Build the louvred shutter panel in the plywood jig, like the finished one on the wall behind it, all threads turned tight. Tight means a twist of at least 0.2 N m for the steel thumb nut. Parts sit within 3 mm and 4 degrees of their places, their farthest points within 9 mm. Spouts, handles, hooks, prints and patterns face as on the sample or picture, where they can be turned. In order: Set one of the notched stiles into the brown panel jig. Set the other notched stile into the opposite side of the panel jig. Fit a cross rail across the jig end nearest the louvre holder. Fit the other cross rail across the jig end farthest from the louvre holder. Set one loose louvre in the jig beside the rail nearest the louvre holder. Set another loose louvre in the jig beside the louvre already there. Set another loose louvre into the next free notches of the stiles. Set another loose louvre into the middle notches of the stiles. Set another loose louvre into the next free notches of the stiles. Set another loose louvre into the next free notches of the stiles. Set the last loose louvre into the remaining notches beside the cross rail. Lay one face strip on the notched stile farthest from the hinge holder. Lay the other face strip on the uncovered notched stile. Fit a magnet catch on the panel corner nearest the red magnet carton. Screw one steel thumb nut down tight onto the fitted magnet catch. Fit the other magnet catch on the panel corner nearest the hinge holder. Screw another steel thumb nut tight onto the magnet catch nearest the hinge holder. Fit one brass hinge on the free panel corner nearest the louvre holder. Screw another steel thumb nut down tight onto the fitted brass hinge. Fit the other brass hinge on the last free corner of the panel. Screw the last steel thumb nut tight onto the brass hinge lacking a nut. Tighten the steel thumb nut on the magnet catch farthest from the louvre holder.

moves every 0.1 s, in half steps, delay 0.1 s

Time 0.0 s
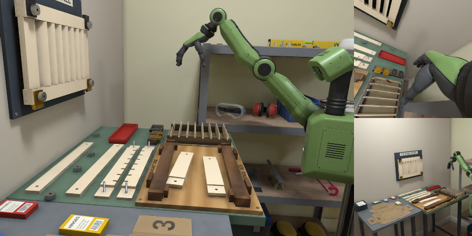C514 R519512549500600500407500537096t515488623i521606624m504606625r487607622e596513536

hold
Rt507504501i500503499m500501500
Rt537527501i501509496m500509499r500504499
Rt558557487i503525486m500522495r499513495
Rt550581467i505530479m500539482r497528485
Rt510587453i505527478m500535479r496531480
Rt485561464i503516485r496521484
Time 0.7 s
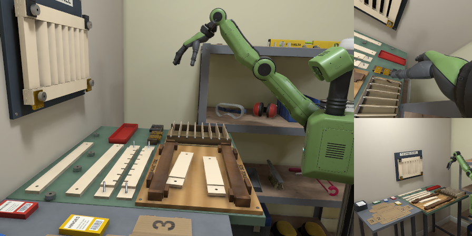C514 R519512549500600500407500537073t575541611i524627613m504631619r486621616e596513536

Ri501505494
Rt487509496i501503497m501500500
Rt495497506i501492507m501475517r501488510
Rt491489513i502481515m501418517r504440521
Rt485483516i502475518m501394476r507402492
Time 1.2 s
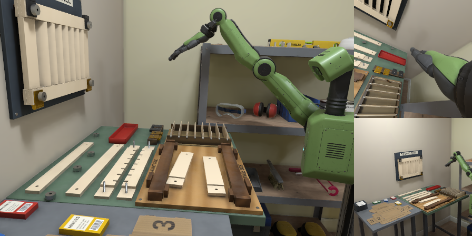C514 R519512549500600500407500537027t558601578i527640602m504645609r483640603e596513536

Rt476482512m501423445r506414450
Rt483489506i501490505m501471446r505458440
Rt490493502i500493503
Rt498497501m500500492r500501489
Rt499498500r500501497
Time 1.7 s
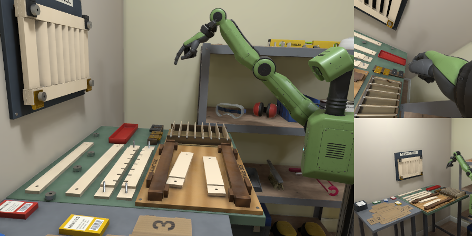C514 R519512549500600500407500537000t534580595i529613620m506540566r490537562e596513536

R500498500
R500492500e500494500
R500486500e500486500
R500480500e500478500
R500472500e500472500
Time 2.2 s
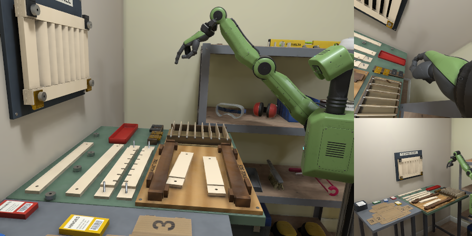C514 R519510549500600500407500537000t533578595i529610621m506540564r490538559e596512536

R500466500e500466500
R498460499e503460499
R498454499e503454499
R500448500e505450497
R500446500e507450498
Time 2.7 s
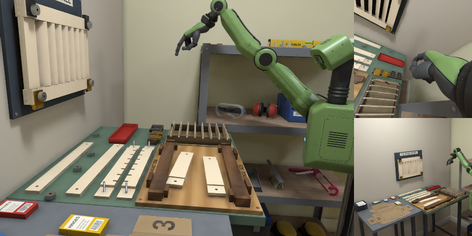C514 R519501549500600500407500537000t533578595i529610621m506540564r490538559e596502536

R498446499e505450497
R498450499e503454499
R498454499e500456500
R496452501e500456500
R496454501e500456500
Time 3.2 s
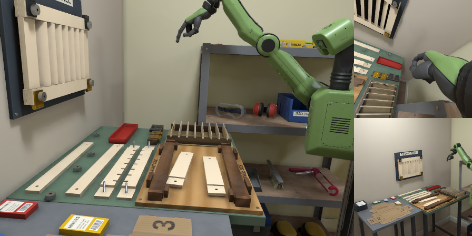C514 R520487549499600500407499537000t533578595i529610621m506540564r490538559e597488536

R498454499e500456500
R498454499e500456500
R498452499e502454501
R498452499e502454501
R498450499e502454501
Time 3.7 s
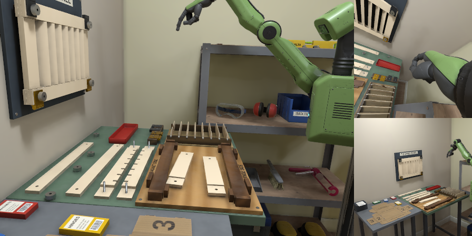C514 R520475549499600500407499537000t533578595i529610621m506540564r490538559e597476536

R497450501e502454501
R497454501e500456500
R497454501e500456500
R498454499e500456500
R498452499e503454499
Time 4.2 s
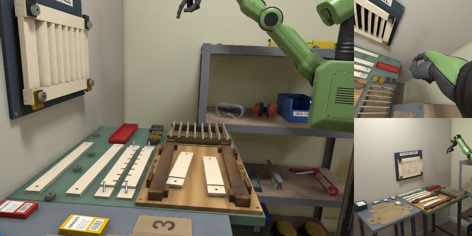C514 R520462549499600500407499537000t533578595i529610621m506540564r490538559e597463536

R498450499e503454499
R498450499e500454500
R498452499e500456500
R497454501e500456500
R497452501e502454501
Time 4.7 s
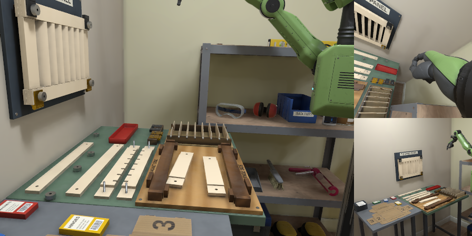C514 R520449549499600501407499537000t533578595i529610621m506540564r490538559e597451536

R497454501e500456500
R498452499e500456500
R498452499e500456500
R498454499e500456500
R498454499e500456500
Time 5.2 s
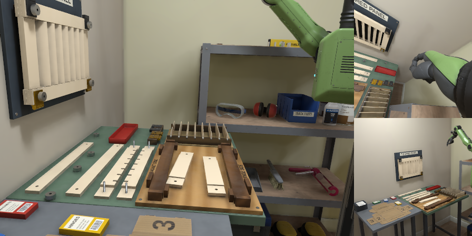C514 R520437549499600500407499537000t533578595i529610621m506540564r490538559e597438536

R498454499e500454500
R498450499e503454499
R498452499e503454499
R498456499e500458500
R497462501e495462503
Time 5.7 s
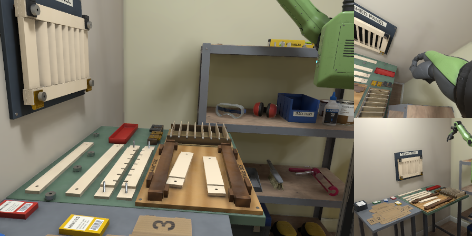C514 R520425549499600500407499537000t533578595i529610621m506540564r490538559e597426536

R497470501e493470502
R500478500e497480501
R500486500e500486500
R502492501e500492500
hold
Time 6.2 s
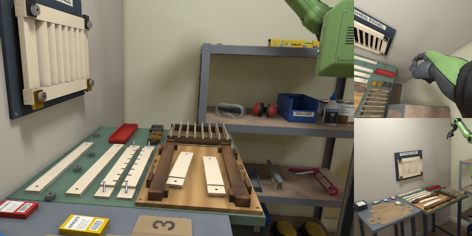C514 R519417549500600500407500537000t533578595i529610621m506540564r490538559e596418536

hold
R500498500
hold
hold
B498500502
B490500509
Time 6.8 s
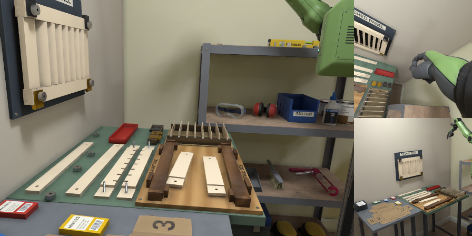C514 R519417549500600500407500537000t533578595i529610621m506540564r490538559e596418536

B479500520
R506496494 B468499531
B459498541
R509494490 B450498548
B443497553
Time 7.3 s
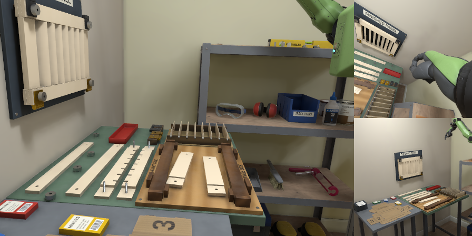C514 R527417529500600500404500526000t533578595i529610621m506540564r490538559e603418526

B439497558
R504498501 B436496561
B433496563
R503498499 B434496562
B436496560
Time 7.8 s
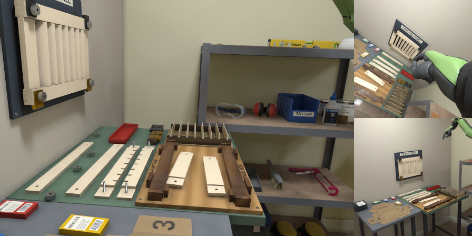C514 R554417488500600500400500504000t533578595i529610621m506540564r490538559e627418503

B441497556
B446497550
B453498544
B462498536
B472499527
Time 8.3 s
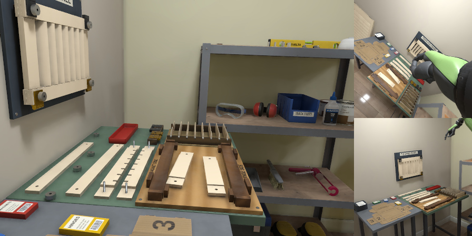C514 R584417459500600500401500484000t533578595i529610621m506540564r490538559e654418488

R493502502 B483499516
R490504505 B493499507
B505499509
B517500522
R494504494 B529500540
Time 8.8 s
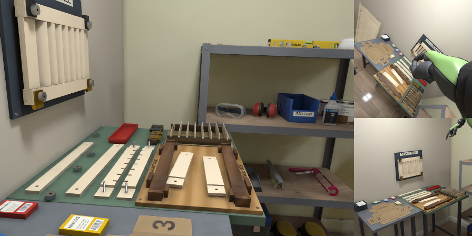C514 R589416454499600500402499479000t533578595i529610621m506540564r490538559e660418485

B539501555
R494504487 B548502566
B554503573
B557504576
B556504577
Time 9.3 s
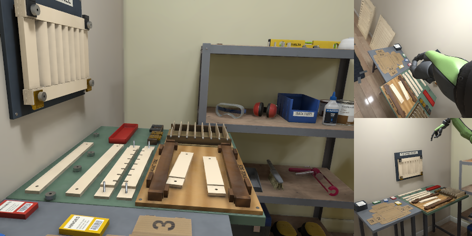C514 R573417413500600500409500459000t533578595i529610621m506540564r490538559e638418462

B554504573
B550504566
B543503556
B533502542
B522502528
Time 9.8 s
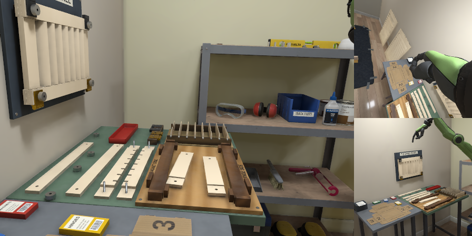C514 R567418364500600500421500438000t533578595i529610621m506540564r490538559e618418427

R505494510 B511501513
R505494510 B507501496
B514501480
B527500465
R485506495 B540499451
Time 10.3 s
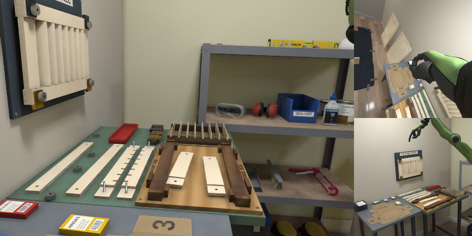C514 R564416361499600500422499438000t533578595i529610621m506540564r490538559e613418419

B550498441
R486506498 B558498434
B562497427
B563496423
B562496425
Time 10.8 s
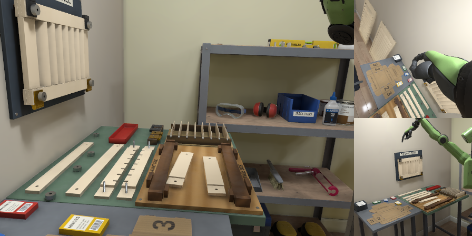C514 R519417376500600500409500458000t533578595i529610621m506540564r490538559e585418422

B559496431
B552497437
B544498447
B533498461
B521499474
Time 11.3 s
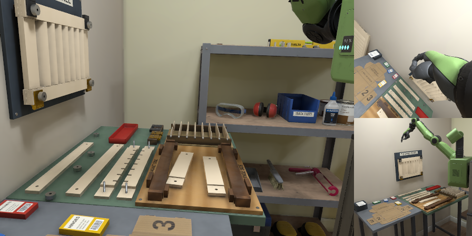C514 R483417403500600500402500480000t533578595i529610621m506540564r490538559e556418433

R509496497 B509499490
R510496495
hold
hold
hold
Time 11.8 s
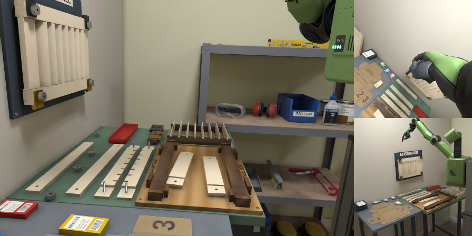C514 R481417407500600500401500483000t533578595i529610621m506540564r490538559e552418435

hold
hold
hold
hold
hold
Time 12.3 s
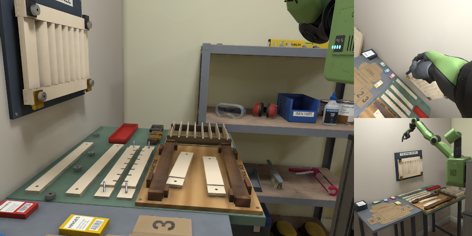C514 R480417406500600500402500483000t533578595i529610621m506540564r490538559e552418435

R492520504501498496500 B500500500
R487542508503494490500
R475570513504492487500
R468590515504490487500
R460598514501488496500
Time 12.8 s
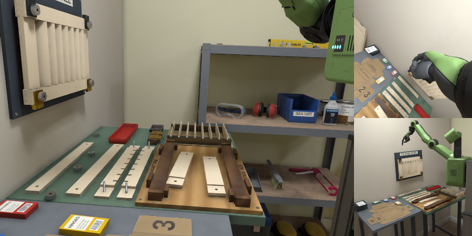C514 R477428409507600502403507479000t533578595i529610621m506540564r490538559e544427435

R456594511498488506500
R460588512496492511500
R470584516493496517500
R483582520492498518500
R494582525492500518500
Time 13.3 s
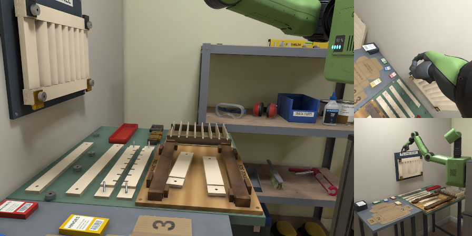C514 R466453413498600499404498471000t533578595i529610621m506540564r490538559e530460436

R507582530490504518500
R516586535491506516500
R524590537492508512500
R526592536494508506500
R526594538497510501500
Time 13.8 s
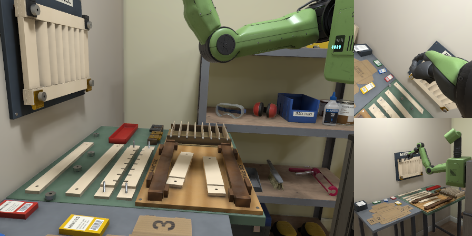C514 R469477421483598492404481477000t533578595i529610621m506540564r490538559e531495439

R524594537499510496500
R523594535501510492500
R520596536502510488500
R516596535503510484500
R516596535504510480500
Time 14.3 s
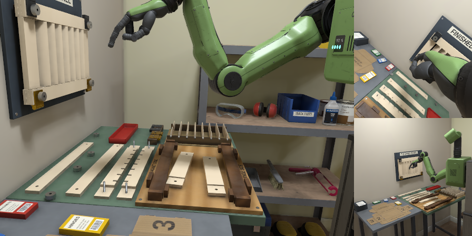C514 R476503431488599494402487486000t533578595i529610621m506540564r490538559e539519446

R516596535505512478500
R517598533503512478500
R513598531503512478500
R510598533504512482500
R504598533502512486500
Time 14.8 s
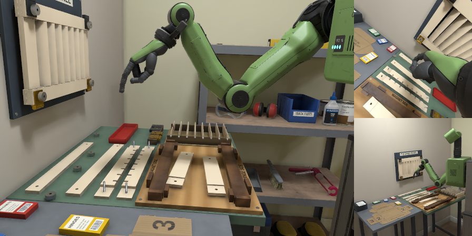C514 R481529440507600497400507497000t533578595i529610621m506540564r490538559e548532453

R502600532503512490500
R501600530502512494500
R501600530501512496500
R501600530501510496500
R501598530503508497500
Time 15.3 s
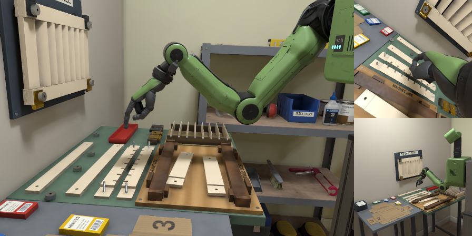C514 R482557448514599497401514509000t533578595i529610621m506540564r490538559e559542461

R502588528503506499500
R502576526502506501500
R502568526502504501500
R502562526504502499500
R502550521502502501500
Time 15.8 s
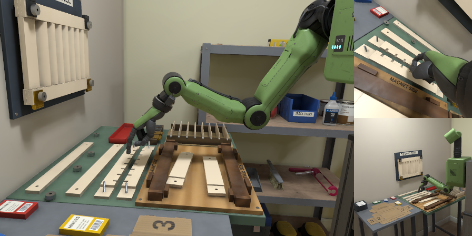C514 R482579455516599499402516514000t533578595i529610621m506540564r490538559e567548466

R501536515502502501500
R502518507
R501504503
hold
hold
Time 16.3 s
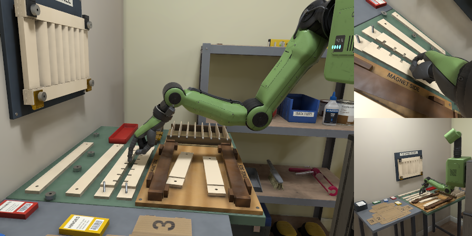C514 R483585458516599500402516515000t533578595i529610621m506540564r490538559e570549468

R500510500
R499520502
R500522500
R500514500
R500508500
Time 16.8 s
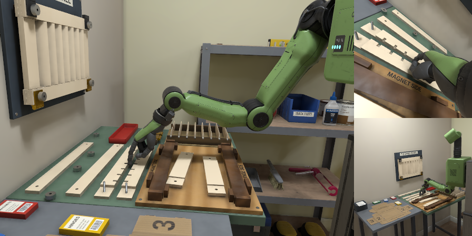C514 R483589458516599500402516515000t533578595i529610621m506540564r490538559e570549468

hold
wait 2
R498500499
R494500500
R490498499
R487498500
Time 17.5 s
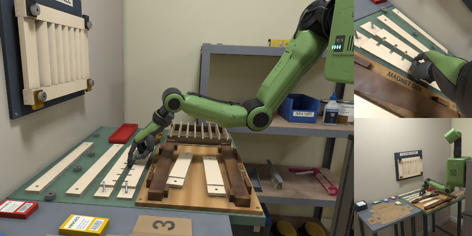C514 R482590458516599500402516515000t533578595i529610621m506540564r490538559e570549468

R489496501
R494492500
R498482499
R503470499
R503468499500502500500
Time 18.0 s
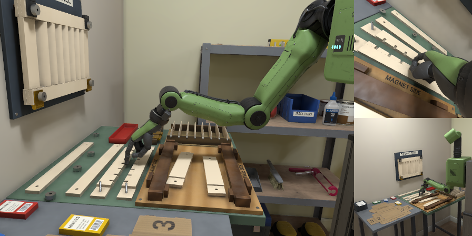C514 R480588458516599500402516515000t533578595i529610621m506540564r490538559e568548467

R503472499
R502484501
hold
R500500500
hold
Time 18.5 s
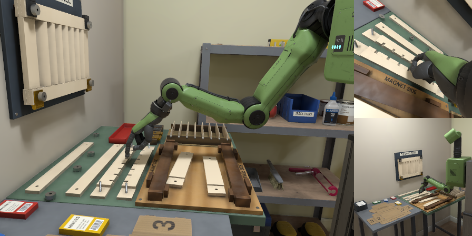C514 R480582458516599500403516516000t533578595i529610621m506540564r490538559e567547468

hold
Rt500493508i499499501m500499504
Rt497473523i497498502m499499522r500500501
Rt491439531i496497502m500526552r500501503
Rt486429521i496496502m501559554r500502506
Rt486441507m501558535r500502506
Rt490464497m501538509
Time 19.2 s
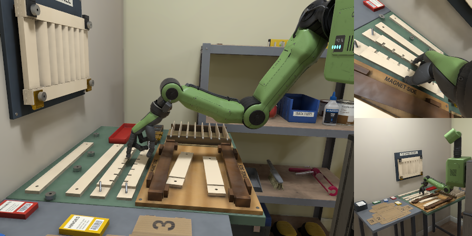C514 R480582458516599500403516516045t525525627i525607623m505562616r490539562e567547468

Rt495482496m500519500
hold
hold
Rm500501500
hold
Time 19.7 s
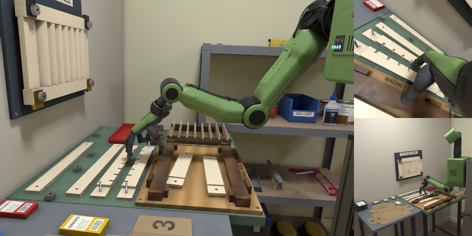C514 R480582458516599500403516516096t515488623i524606624m506606626r490540566e567547468

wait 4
R485478500501498504500t500508502i500494502m500497500
R467456498501496509500t500517501i500484501m500488499
R446442497500496513500m500489500
R434446498501496515500t500511500i500491499m500488500
R434480498501494515500t500512500i500490500m500488501
